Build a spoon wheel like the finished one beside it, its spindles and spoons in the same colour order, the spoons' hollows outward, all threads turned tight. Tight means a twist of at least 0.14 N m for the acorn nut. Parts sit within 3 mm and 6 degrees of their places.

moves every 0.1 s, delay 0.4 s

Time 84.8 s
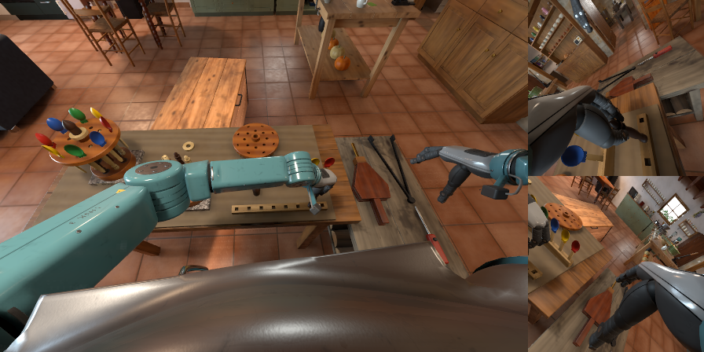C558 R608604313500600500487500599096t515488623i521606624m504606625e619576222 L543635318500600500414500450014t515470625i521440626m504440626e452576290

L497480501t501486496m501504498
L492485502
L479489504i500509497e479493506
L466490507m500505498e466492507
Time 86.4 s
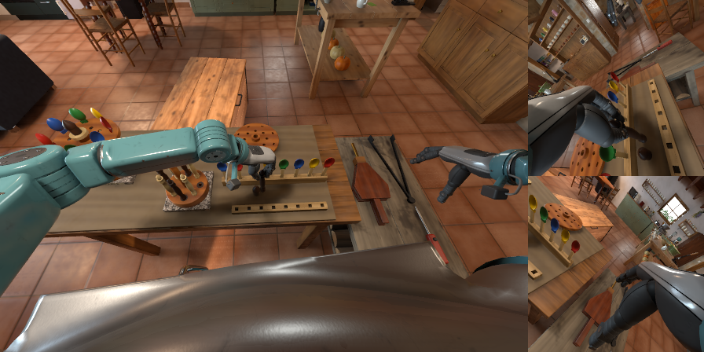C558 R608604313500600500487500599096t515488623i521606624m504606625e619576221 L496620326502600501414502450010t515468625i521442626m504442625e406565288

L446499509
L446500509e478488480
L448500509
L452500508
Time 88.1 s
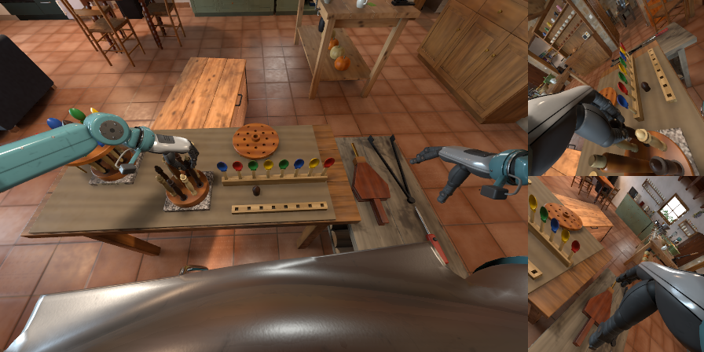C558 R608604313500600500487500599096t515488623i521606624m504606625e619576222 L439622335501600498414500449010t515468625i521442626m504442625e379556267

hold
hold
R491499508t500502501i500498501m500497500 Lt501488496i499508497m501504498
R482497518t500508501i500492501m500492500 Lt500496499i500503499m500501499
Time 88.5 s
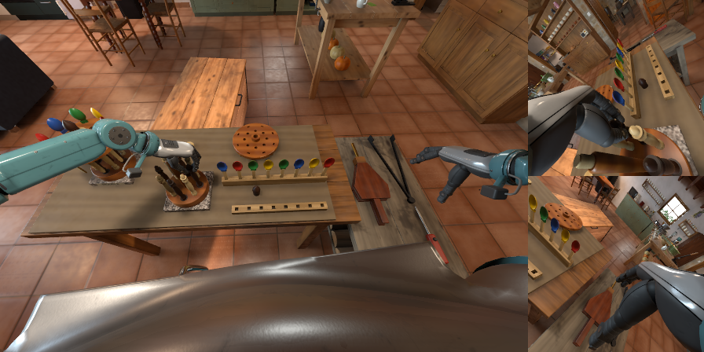C558 R608604313500600500487500599096t515488623i521606624m504606625e619576222 L439627335500600498414499449010t515468625i521442626m504442625e380558268

R473495527t500511501i500489501m500488500 L500499500t500501500i500499500m500499500
R468494533t500512500i500488500m500488500 L500497500t500501500i500499500m500499500
R465493536t500511500i500490500m500488500 L500488500t500501500i500498500m500498500
R465492536t500508501i500496500m500498500 L500480500t500502500i500498500m500498500
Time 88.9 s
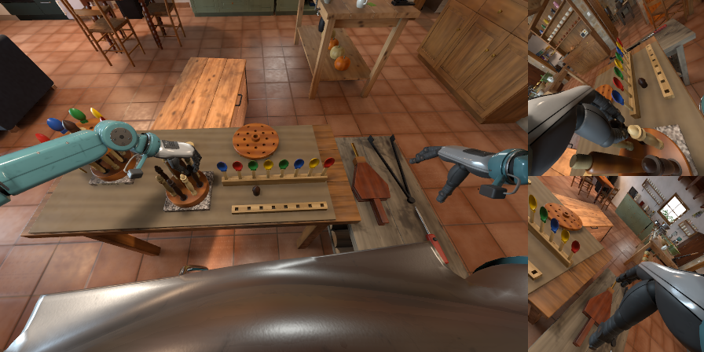C558 R606604315500600500487500599096t515488623i521605624m504606625e620576223 L439627335500600498414499449010t515468625i521442626m504442625e381559268

R467492532t500503500i500499500m500499500 L499480499t500505500i500493500m500494500
R471492529t500504500i500498500m500499500 L498484498t500506500i500492500m500492500
R473491529t500499500i500499500m500498500e494498541 L496484495t500503500m500494500e494489496
R472490530t500503500i500498500e482516542 L493478491
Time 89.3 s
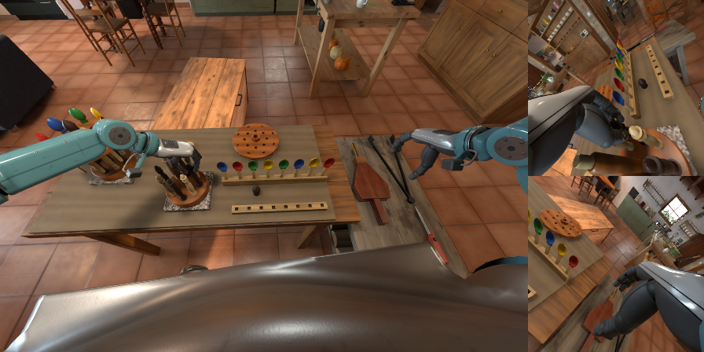C558 R593602328500600499487501599073t515503624i521590625m504591625e626572240 L439625335500600498414499449014t515470625i521440626m504440625e380558268

R469490532t500510500i500493500m500496500 L490472487
R466489534t500501500i500499500m500499500 L486465482501500500500
R465487536t500497500m500499500 L483460478
R465486535 L481460476
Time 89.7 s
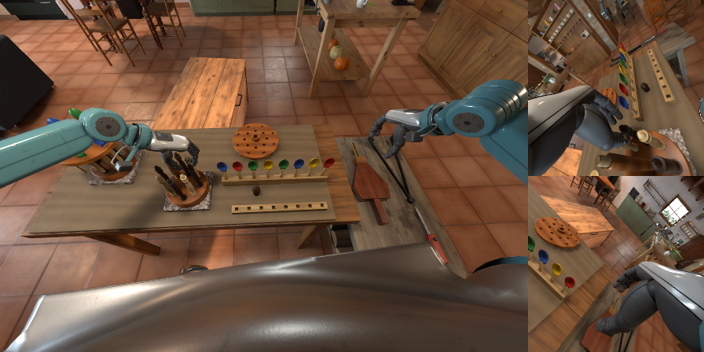C558 R581598340501600499487501599066t515507625i521588626m504589625e627565259 L438617334500600498414499450027t515475625i522432626m504433625e378554267

R468487533 L482463477
R474490528 L486470481500501500500
R481492521t500499500 L490478487
R490496511 L495489493500500500500
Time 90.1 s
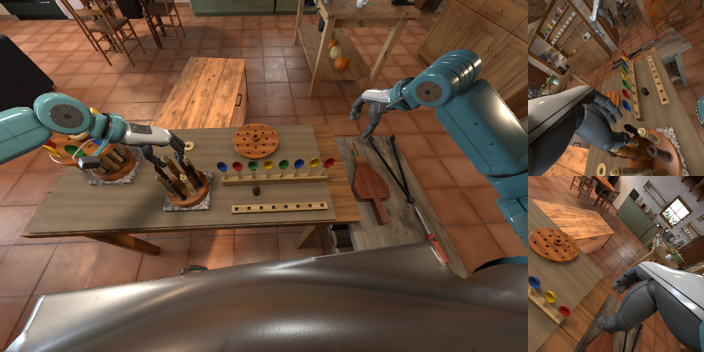C558 R567594355500600499487501599061t515510625i521585626m504587625e614573279 L433603327500600499414500449028t515475625i522432626m504432625e372547258

hold
hold
hold
hold
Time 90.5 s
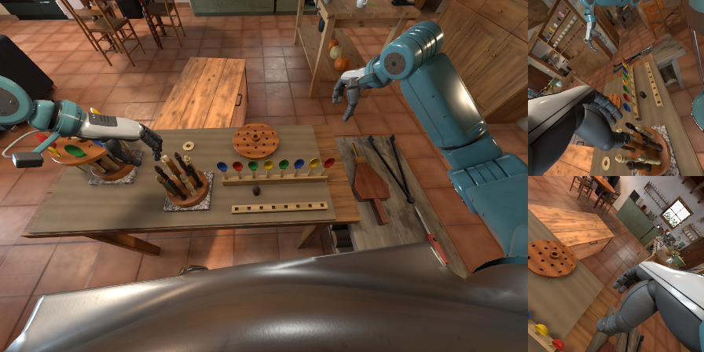C558 R556589366500600499487501599064t515508625i521586626m504587625e602573293 L427590319500600500413500450028t515475625i522432626m504432625e368542248

hold
B501501501
B504508506
B509519514
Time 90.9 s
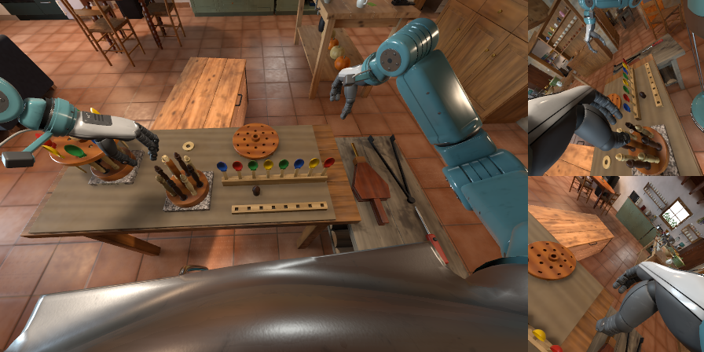C558 R555589367500600500487500599064t515507625i521586626m504587625e601573294 L426589318500600500414500450028t515475625i522432626m504432625e367541247

B514531524
B518541531
B521549537
B524554541
L499500500 B525556543
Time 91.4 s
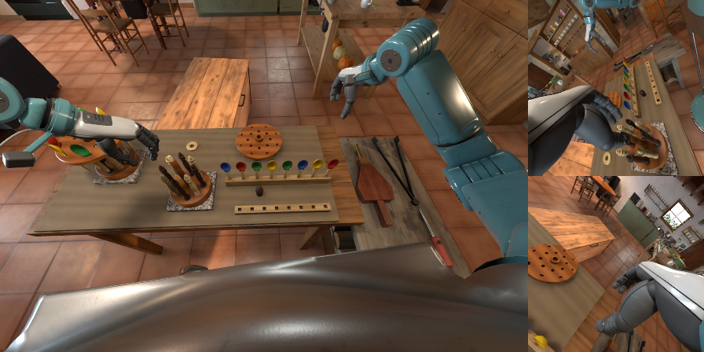C558 R555589367499600500487500599064t515507625i521586626m504587625e599573294 L426589318500600500414500450028t515475625i522432626m504432625e366541248

B524556542
B523553540
B520547536
B517539530
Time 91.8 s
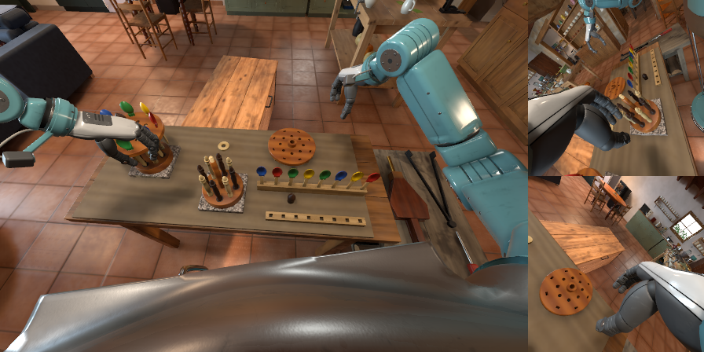C558 R555589367500600500487500599064t515507625i521586626m504587625e600573294 L426589318500600500414500450028t515475625i522432626m504432625e367541247

B513529522
B508517514
B503506505
hold
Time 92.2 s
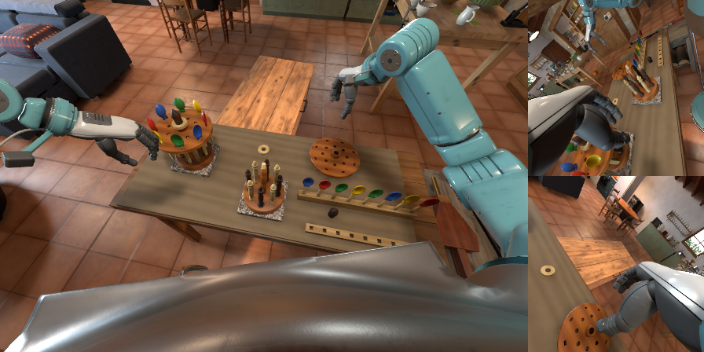C558 R555589367500600500487500599064t515507625i521586626m504587625e601573293 L426589318500600500414500450028t515475625i522432626m504432625e368541247

hold
hold
hold
hold
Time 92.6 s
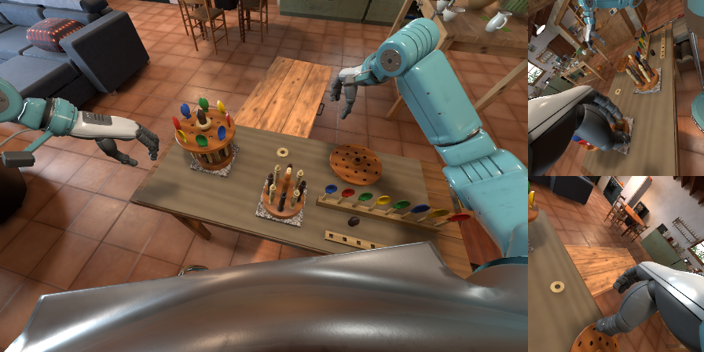C558 R555589367500600500487500599064t515507625i521586626m504587625e601573293 L426589318501600500414500450028t515475625i522432626m504432625e368541247

hold
hold
hold
L500501500
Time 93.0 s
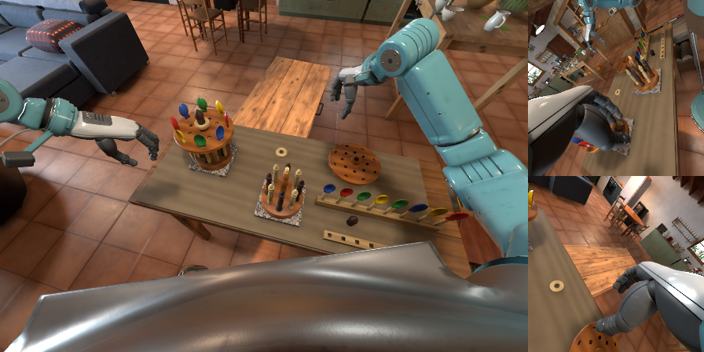C558 R555589367500600500487500599064t515507625i521586626m504587625e601573294 L426589318500600500414500450028t515475625i522432626m504432625e367541247

R500505500e499506500 L500505500e500509500
R500512500e498514501 L500511500e500520501
R500519500e498522502 L500519500e500528501
R500524501e498526502 L500524501e500532501
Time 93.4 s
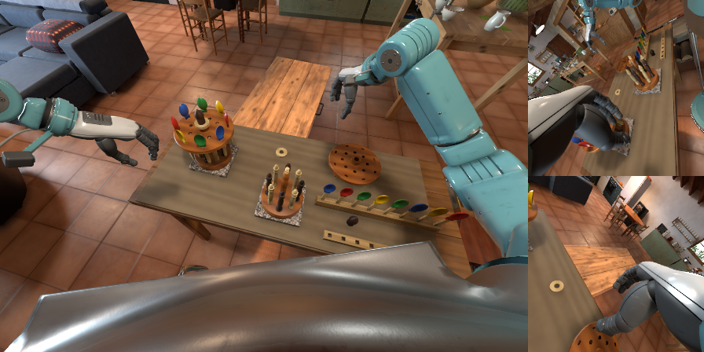C558 R555589367500600500487500599064t515507625i521586626m504587625e601573294 L426589318500600500414500450028t515475625i522432626m504432625e367541247

R500529501e499528500 L500529501e500533501
R500526500e499526501 L500526500e500530501
R500522500e499524502 L500522500e499527501
R500520500e500523503 L499520500e499525501
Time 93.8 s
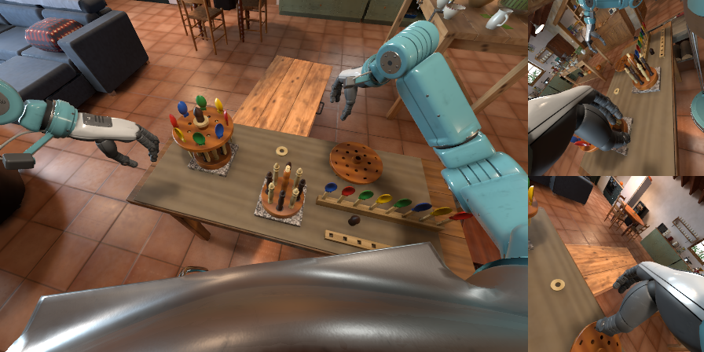C558 R555590366500600500487500599064t515507625i521586626m504587625e600575293 L426590317500600500414500450028t515475625i522432626m504432625e367544247

R500522500499500500500e500524503 L499522500499500500500e499526501
R500521500e500524503 L500521500e499525502
R500520500e500524503 L501521500e499525502
R500521500e501524502 L500521500e499525501
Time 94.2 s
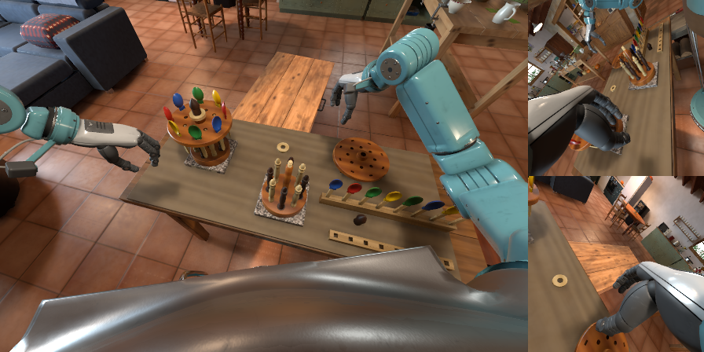C558 R555591364500600500487500599064t515507625i521586626m504587625e600577291 L427591315500600500414500450028t515475625i522432626m504432625e368548245

R500520500e501524502 L500520500e499525500
R500518500e500523503 L500518500e499524501
R500513500501500500500e500521505 L500514499501500500500e499523501
R500507499e500514504 L500507499e499518500
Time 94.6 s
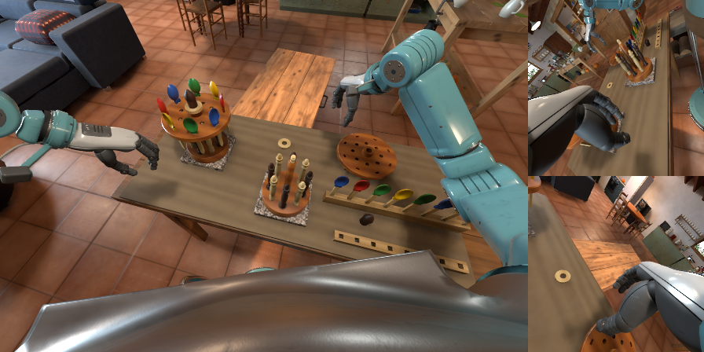C558 R556591361500600499487501599064t515507625i521586626m504587625e601577289 L427591312500600499414500450028t515475625i522432626m504432625e368549242

R500501499
hold
hold
hold
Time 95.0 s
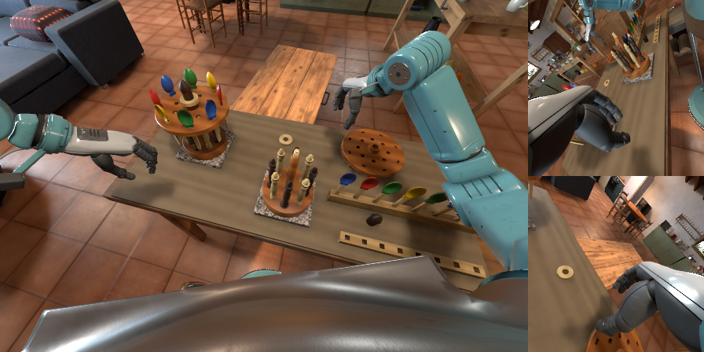C558 R556590358500600500487500599064t515507625i521586626m504587625e601578287 L427590309500600500414500450028t515475625i522432626m504432625e367551239

R501503501
R509509501500499500500
R518518501500498500500
R526526502500495500500
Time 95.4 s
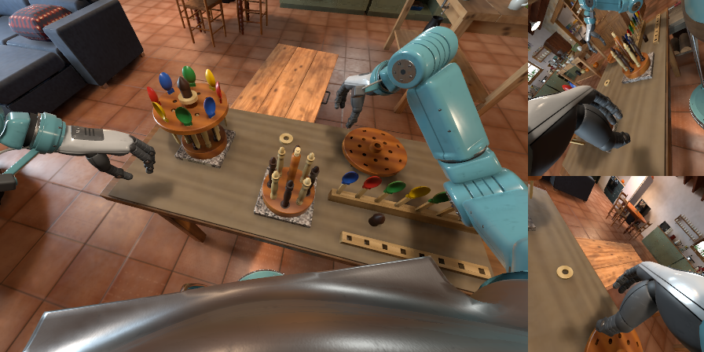C558 R556588357500600500487500599064t515507625i521586626m504587625e601578287 L427588308500600500414500450028t515475625i522432626m504432625e367551239

R533530502500492500500
R539528501500490500500
R543524500500488500500
R545520499500487500500
